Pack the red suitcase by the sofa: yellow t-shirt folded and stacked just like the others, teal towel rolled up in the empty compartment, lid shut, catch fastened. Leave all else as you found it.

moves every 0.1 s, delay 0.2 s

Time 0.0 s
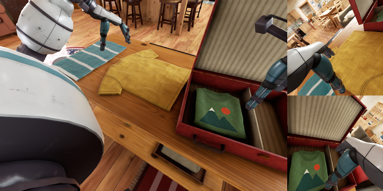C549 R593565317500600501582500557119t521486652i530630654m506630655e636520205 L469573406500600499417500444119t521513652i530370654m506370654e376585338 E556549

hold
E490493
E466475
E432450
E398426
E375409
E368404
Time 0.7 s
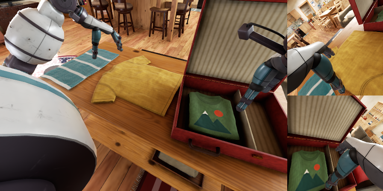C542 R580567327500600501573500568119t521486652i530630654m506630655e639522223 L444575397500600499427500432119t521513652i530370654m506370654e362587316 E548542

E379411
E406431
hold
hold
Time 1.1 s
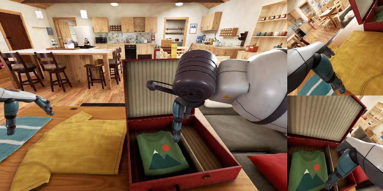C521 R525573349500600500530500595119t521486652i530630654m506630655e627528287 L372581343500600499469500405119t521513652i530370654m506370654e340593232 E518521

hold
hold
hold
hold
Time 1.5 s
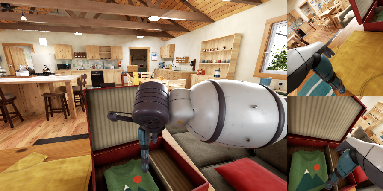C515 R508575350500600500516500599119t521486652i530630654m506630655e618530303 L357583323501600499483500401119t521513652i530370654m506370654e342595208 E510515

hold
R500499500 L500499500
R500496500e500498500 L500496500e501499501
R500490500e499494499 L500490500e501495503
R500483500e499488498 L500484500e501490503
R500478499e499483497 L500479499e501485503
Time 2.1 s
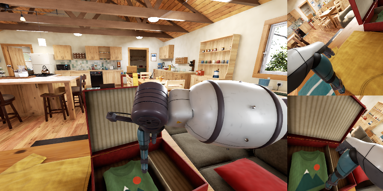C515 R508575350500600500516500599119t521486652i530630654m506630655e618531303 L357583323501600500483500401119t521513652i530370654m506370654e342596209 E510515

R500474499e499479496 L500474499e500481504
R500471500501500500500e499476496 L500470500e499478505
R500471500e499475496 L500471501501500500500e499478505
R500474500e499477497 L500474500e500480503
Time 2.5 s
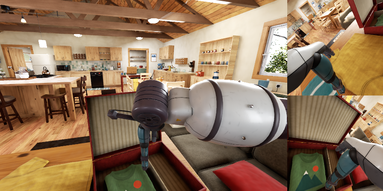C515 R508574352500600501516499599119t521486652i530630654m506630655e618532304 L358582325501600500483500401119t521513652i530370654m506370654e342598214 E510515

R500477500e499479497 L500478500e500481502
R500477501e499478497 L500477500e500480503
R500476501e499477497 L500477500e500479503
R500476500e499476496 L500476500e500479503
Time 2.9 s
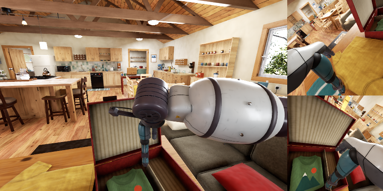C515 R508573354500600501516499599119t521486652i530630654m506630655e618532305 L358581327501600500483501401119t521513652i530370654m506370654e343599217 E510515

R500478499e499477496 L500478500e500480502
R500478499e499477496 L499477500e500480503
R500477500e499477496 L499477500e500481503
R500478501e499478496 L500479500e501481502
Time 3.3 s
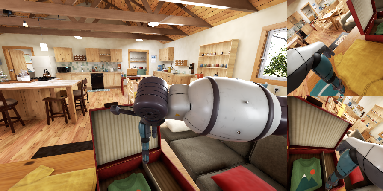C515 R509573357500600501516499599119t521486652i530630654m506630655e618532306 L358581329501600500483501401119t521513652i530370654m506370654e343600220 E510515

R500478500e499477496 L500479500e501480502
R500477500e499476495 L500477500e501479502
R500476500e499474494 L500475500e501479502
R500476500e499473494 L501475499e501478502
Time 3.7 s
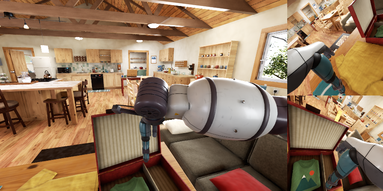C515 R509573359500600501516499599119t521486652i530630654m506630655e618532307 L359582332501600500483501401119t521513652i530370654m506370654e344602224 E510515

R500479500e499475494 L500478500e501479501
R501483500e499478493 L500483500e502482500
R501490500499500500500e500484494 L500489500499500500500e504486499
R500497501 L500495500
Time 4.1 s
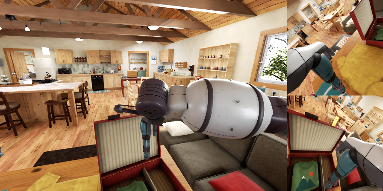C515 R510576363500600501516499599119t521486652i530630654m506630655e618533308 L360584336501600500483500401119t521513652i530370654m506370654e345604228 E510515

R500502501 L500500501
R500504500
hold
hold
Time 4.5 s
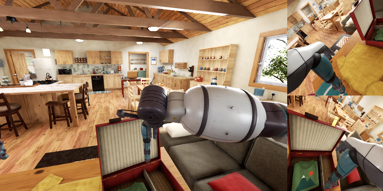C515 R510580365500600500516500599119t521486652i530630654m506630655e618536309 L360587338501600499483499401119t521513652i530370654m506370654e346607230 E510515

hold
E502501
E518510
E545524
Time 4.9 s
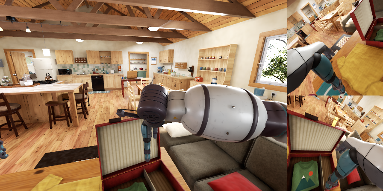C515 R510579365500600500516500599119t521486652i530630654m506630655e618536309 L360587338501600500483500401119t521513652i530370654m506370654e346606230 E510515

E580543
E614561
E639575
E652582
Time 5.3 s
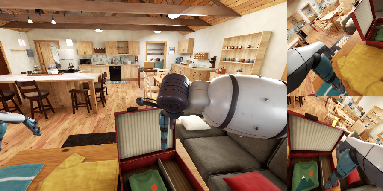C523 R543577360500600500540500592119t521486652i530630654m506630655e634533280 L391584371501600499459500409119t521513652i530370654m506370654e351604270 E524523

E652582
E639575
E614562
E579543
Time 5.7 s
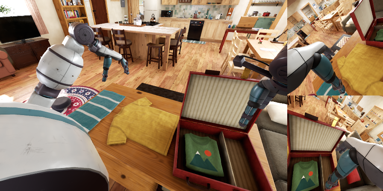C541 R611571318500600501585500552119t521486652i530630654m506630655e639527200 L492578414500600499414500448119t521513652i530370654m506370654e401598354 E559541

hold
hold
hold
hold
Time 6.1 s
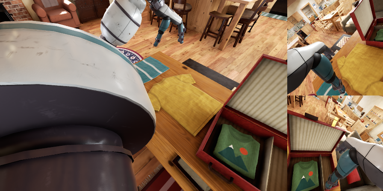C550 R629569289500600501596500528119t521486652i530630654m506630655e625525167 L540576413500600499404500473119t521513652i530370654m506370654e437596380 E575550

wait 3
B499501501
B498504503
L499500500 B495508507
B492513512
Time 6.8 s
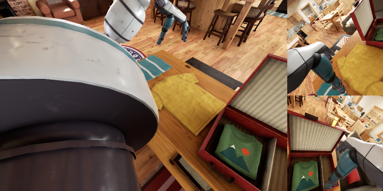C550 R630569288500600501596500527119t521486652i530630654m506630655e624525167 L542576413500600499403500474119t521513652i530370654m506370654e437596381 E575550

B489518516
B486523520
B484527523
B482530526
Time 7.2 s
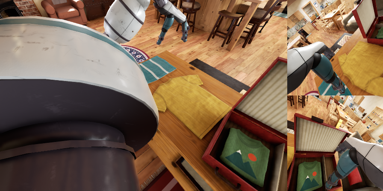C550 R630569288500600501596500527119t521486652i530630654m506630655e623525169 L541576413500600499404500474119t521513652i530370654m506370654e435596381 E575550

B480533528
B478535531
B476537533
B475539535
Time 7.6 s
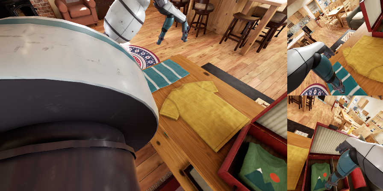C550 R630569288500600501596500527119t521486652i530630654m506630655e623525170 L541576413500600499404500474119t521513652i530370654m506370654e434596381 E575550

B475540535
B475541536
B475540536
B475540535
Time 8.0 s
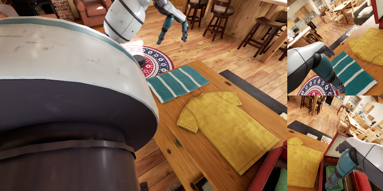C550 R630568288500600500596500527119t521486652i530630654m506630655e624525170 L541576413500600499404500474119t521513652i530370654m506370654e434596381 E575550

B476538534
B477537532
B478534531
B480532528
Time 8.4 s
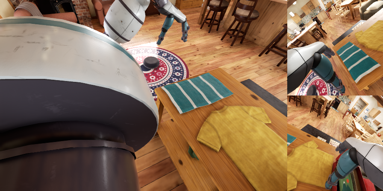C550 R630568288500600500596500527119t521486652i530630654m506630655e624525170 L541576413500600499403500474119t521513652i530370654m506370654e435596381 E575550

B483529525
B485525522
B487521519
B490516515
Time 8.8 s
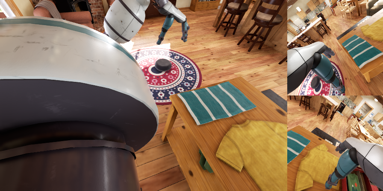C550 R630568288500600500596500527119t521486652i530630654m506630655e624525168 L542576413500600499403500474119t521513652i530370654m506370654e436596380 E575550

B493512510
B496507506
hold
hold
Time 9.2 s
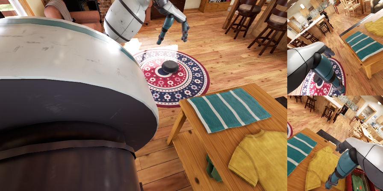C550 R630568288501600500596499527119t521486652i530630654m506630655e625525167 L542576413500600499403500474119t521513652i530370654m506370654e438596380 E575550

hold
hold
hold
hold
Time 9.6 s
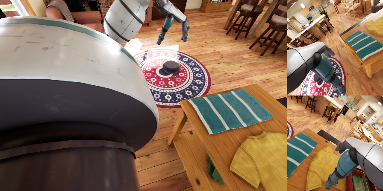C550 R630569288500600501596500527119t521486652i530630654m506630655e624525167 L541576413500600499403500474119t521513652i530370654m506370654e437596380 E575550

hold
hold
hold
E497499
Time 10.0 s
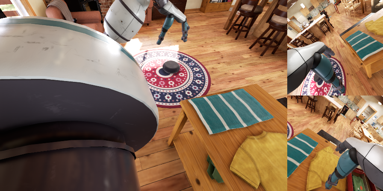C550 R630568288500600501596500527119t521486652i530630654m506630655e625525166 L541576413500600499403500474119t521513652i530370654m506370654e438596380 E575550

E481498
E453497
E419495
E386493
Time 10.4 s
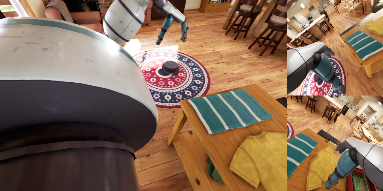C550 R628568292500600501595500530119t521486652i530630654m506630655e626525170 L536576414500600499404500471119t521513652i530370654m506370654e433596378 E573550

E360491
E343489
E337489
E343489
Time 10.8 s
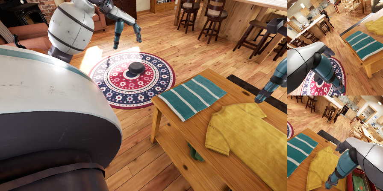C548 R592569339500600501573500568119t521486652i530630654m506630655e643525229 L456577409500600499426500432119t521513652i530370654m506370654e379596332 E548548

E361491
E388493
E423495
hold
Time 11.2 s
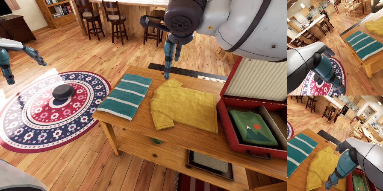C546 R514570369500600500519500598119t521486652i530630654m506630655e621526310 L363577346501600500480500402119t521513652i530370654m506370654e346597239 E512546

hold
hold
hold
hold
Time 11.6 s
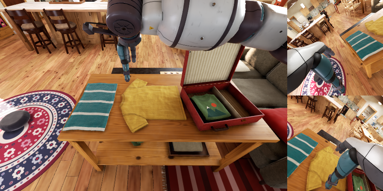C545 R487570368500600500499500600119t521486652i530630654m506630655e603526331 L344577316501600500500500400119t521513652i530370654m506370654e348597207 E500545

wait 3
R499501499499500501500
R497503497498500502500
R495506494496499504500e501506500
R492508491494499506500e504506499
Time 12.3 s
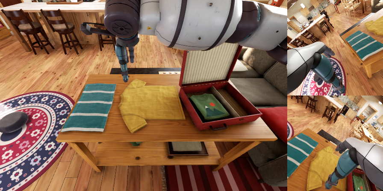C545 R486570368498600499499501600119t521486652i530630654m506630655e603527332 L343577315501600500501500400119t521513652i530370654m506370654e348597206 E500545

R490509488491499509500e506506498
R487509486489499511500e506509498
R485511483487499512500e506514499
R483509480486500514500e507516498
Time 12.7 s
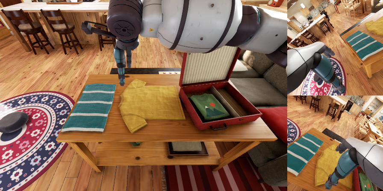C545 R483573363490599490497510599119t521486652i530630654m506630655e604528332 L343578315501600500501500400119t521513652i530370654m506370654e349597206 E500545

R481508477484500516500e509518497
R480504475482501519500e512518495
R479502473479502520500e512521495
R478496472477503522500e511522495
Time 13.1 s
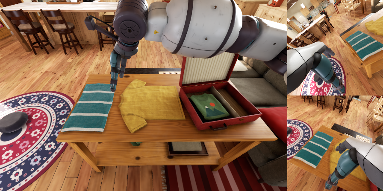C545 R474576353468589468492531595119t521486652i530630654m506630655e608536331 L343578315501600500501500400119t521513652i530370654m506370654e349597206 E500545

R477490473476504523500e513524494
R478484475474506525500e514526492
R479476478471508526500e515526491
R483470483469509527500e515527490
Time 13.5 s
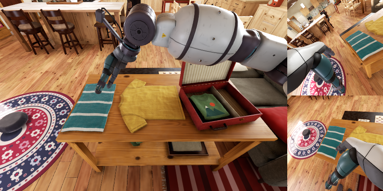C545 R463572341443561445483557581119t521486652i530630654m506630655e612545328 L343577315501600500501500400119t521513652i530370654m506370654e349597206 E500545

R487466490467511528500e516529488
R491459498466513528500e516529487
R497456508464514528500e515529486
R503455519462516528500e516531484
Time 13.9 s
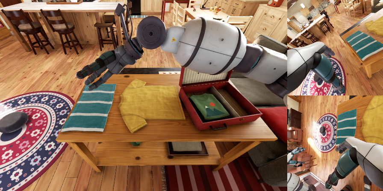C545 R457558336423517439470576558119t521486652i530630654m506630655e616552326 L343577315501600500501500400119t521513652i530370654m506370654e348597206 E500545

R510456530460518528500e517531483
R518460539457519528500e516531482
R525467547455519528500e515531481
R531474551454519527500e514530480
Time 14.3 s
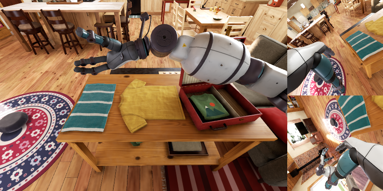C545 R460536347417453470446582520119t521486652i530630654m506630654e624565318 L343577315501600500501500400119t521513652i530370654m506370654e348597206 E500545

R534484551453519526500e511530481
R535495547452517525500
R534503540451515525500
R532511533451513525500
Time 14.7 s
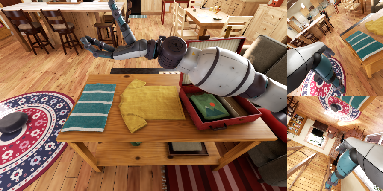C545 R473527370439427529422561489119t521486652i530630654m506630654e629576311 L343577315501600500501500400119t521513652i530370654m506370654e348597206 E500545

R531520526451512525500
R531528520452511525500
R532536516452511525500e502525483
R534544515452512525500e504522483
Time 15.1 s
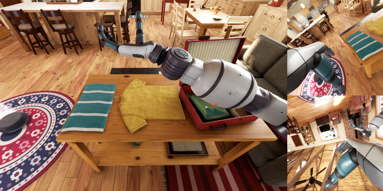C545 R485533383466444576406524476119t521486652i530630654m506630654e630583307 L343577315501600500501500400119t521513652i530370654m506370654e348597206 E500545

R537551514452513525500e505520482
R541559512453515525500e506522480
R545562509455517525500e508520478
R548564505456519525500e509517477
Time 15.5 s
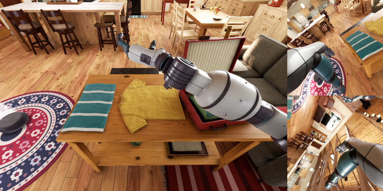C545 R501554390491497600403479491119t521486652i530630654m506630654e632592300 L343578315501600500501500400119t521513652i530370654m506370654e349597206 E500545

R549564501459521523500e510515477
R548561497462522522500e510513478
R547559493465523520500e510511479
R545554489468523518500e510509480
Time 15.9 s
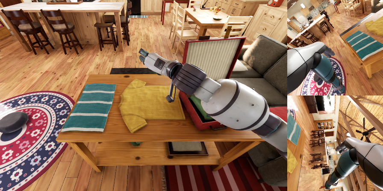C545 R520582391507553584418455535119t521486652i530630654m506630654e636599291 L343577315501600500501500400119t521513652i530370654m506370654e348597206 E500545

R542549486471523516500e509508481
R539545484473522515500e508506482
R536540482476521513500e507505483
R532535481478520511500e507504485
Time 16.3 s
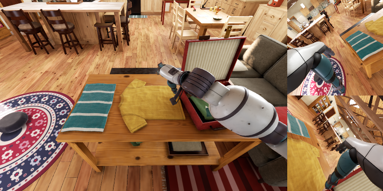C545 R538604385510585551446462575119t521486652i530630654m506630654e640603282 L343577315501600500501500400119t521513652i530370654m506370654e348597206 E500545

R529530481481519509500e506503487
R526525482483518507500e505502489
R522522483485516506500e504502490
R518518485487513505500
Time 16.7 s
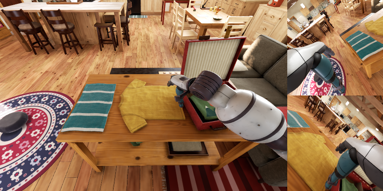C545 R551620375505598519477483596119t521486652i530630654m506630654e644605274 L343577315501600500501500400119t521513652i530370654m506370654e348597206 E500545

R515515487490511504500
R512512489492509502500
R509509491494507501500
R506505495496505501500
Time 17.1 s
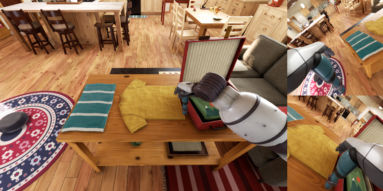C545 R557627369501600504493496600119t521486652i530630654m506630654e645606270 L343577315501600500501500400119t521513652i530370654m506370654e348597206 E500545

R503502497
hold
hold
hold
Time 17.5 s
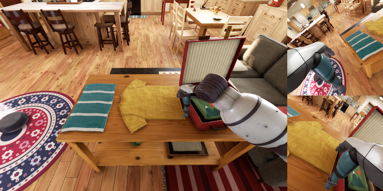C545 R559628367500600500498500600119t521486652i530630654m506630654e646606269 L343577315501600500501500400119t521513652i530370654m506370654e348597206 E500545

Rt500503501i500497501m500497500 L508500502t500497501i500503501m500503500
Rt500506501i500494501m500493500 L518500505t500494501i500506501m500507500
Rt500509501i500491501m500490500 L530501508500499500500t500491501i500509501m500510500
R501501501t500510501i500490500m500489500 L538502510t500490500i500510500m500511500
Rt500511500i500490500m500489500 L546503512500499500500t500489500i500510500m500511500
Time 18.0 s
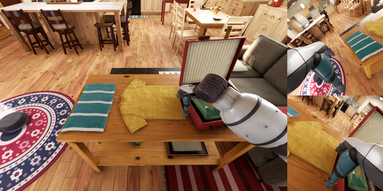C545 R559628367500600500498500600110t522492653i530623655m506624654e646606270 L350578317501600500501500400110t522507653i530377655m506376654e348597207 E500545

Rt500511500i500490500m500489500 L551505513500499500500t500489500i500510500m500511500
R500501500t500510500i500490500m500489500 L553507513500498500500t500489500i500510500m500511500
R501502500t500510500i500489500m500489500 L552508513t500489500i500511500m500511500
R501503500t500511500i500489500m500489500 L552509513501499499500t500489500i500511500m500511500
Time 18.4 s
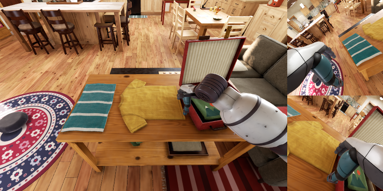C545 R559628367500600500498500600087t522504653i530612655m506612654e646606270 L366579321500600499503499400087t522496653i530388655m506388654e347595209 E500545

R501503500t500510500i500489500m500489500 L552511513501499499500t500489500i500511500m500511500
R500504500t500509500i500489500m500489500 L552513513501498499500t500490500i500511500m500511500
R501504501t500509500i500495500m500495500 L551514513t500491500i500505500m500505500
R501505501t500507500i500495500m500495500 L551515514t500498500i500505500m500505500
